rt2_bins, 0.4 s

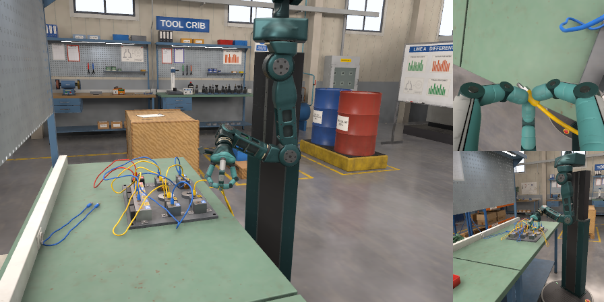R 303 -173 996, 53 2 -85, -83 -16 -53, 9, tips 0 -10 133, 12 7 136, -13 7 136. Base. Camera 1430 17 1414, -96 -15 -24, -16 99 2

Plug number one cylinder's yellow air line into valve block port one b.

0 91 92 190 112 133 112 255 128 128 128 128 128 128 128 129 128 128 128 128
